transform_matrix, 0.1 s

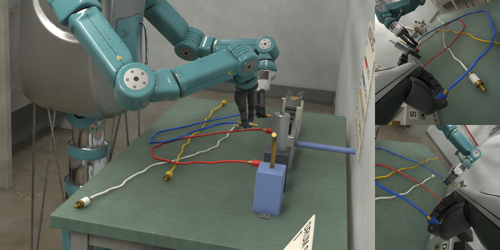R 486 -58 115, 12 4 -99, -1 100 4, 13, tips 14 32 124, 22 59 125, 4 59 125. L 489 252 61, 13 -4 -99, -1 100 -4, 13, tips 15 -32 124, 20 -60 125, 4 -60 125. Base. Camera 703 -1625 567, -23 93 -29, 97 25 6
right matrix: -0.993 -0.008 0.121 0.486 -0.004 0.999 0.037 -0.058 -0.122 0.037 -0.992 0.115; gripper: 0.013; thumb: 0.014 0.032 0.124; index: 0.022 0.059 0.125; middle: 0.004 0.059 0.125
left matrix: -0.992 -0.011 0.126 0.489 -0.016 0.999 -0.036 0.252 -0.126 -0.038 -0.991 0.061; gripper: 0.013; thumb: 0.015 -0.032 0.124; index: 0.020 -0.060 0.125; middle: 0.004 -0.060 0.125
base: 0.000 0.000 0.000

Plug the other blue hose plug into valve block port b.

right matrix: -0.993 -0.008 0.121 0.486 -0.003 0.999 0.038 -0.058 -0.121 0.037 -0.992 0.115; gripper: 0.000; thumb: 0.016 0.046 0.120; index: 0.021 0.051 0.122; middle: 0.005 0.055 0.123
left matrix: -0.993 -0.020 0.116 0.505 -0.024 0.999 -0.031 0.252 -0.115 -0.034 -0.993 0.061; gripper: 0.000; thumb: 0.016 -0.048 0.119; index: 0.020 -0.049 0.121; middle: 0.005 -0.055 0.123
